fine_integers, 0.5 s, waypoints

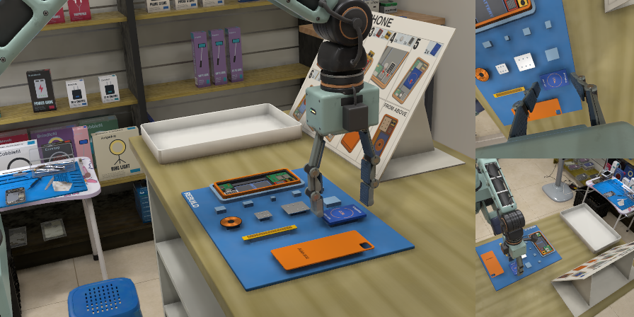R 608 -17 45, 0 0 -100, 100 -5 0, 76. Camera 150 -782 467, 33 87 -36, 93 -37 -7
60796,-1745,4488,-22723,-21671,-20,7582

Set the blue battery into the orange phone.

60725,-1654,3477,-22746,-21684,-24,7581
